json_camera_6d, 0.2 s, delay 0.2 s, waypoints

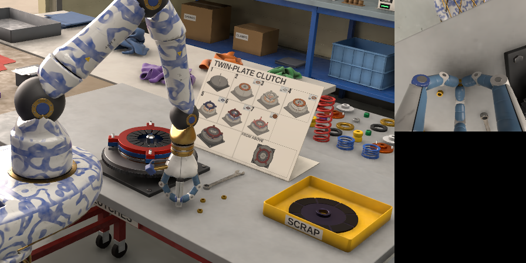R -49 191 1682, -6 92 38, 3 -38 93, 8, tips 0 -12 131, 11 6 131, -11 6 131. Base. Camera 822, 6 -93 -37
{"arm": {"position": [-0.049, 0.191, 1.682], "rotation": [-0.998, -0.070, 0.002, 0.028, -0.375, 0.926], "gripper": 0.008, "thumb": [0.000, -0.012, 0.131], "index": [0.011, 0.006, 0.131], "middle": [-0.011, 0.006, 0.131]}, "base": [0.000, 0.000, 0.000]}

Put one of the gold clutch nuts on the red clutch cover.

{"arm": {"position": [-0.048, 0.183, 1.679], "rotation": [-0.997, -0.071, 0.001, 0.028, -0.375, 0.927], "gripper": 0.000, "thumb": [0.000, -0.008, 0.129], "index": [0.004, 0.002, 0.127], "middle": [-0.004, 0.002, 0.127]}, "base": [0.000, 0.000, 0.000]}
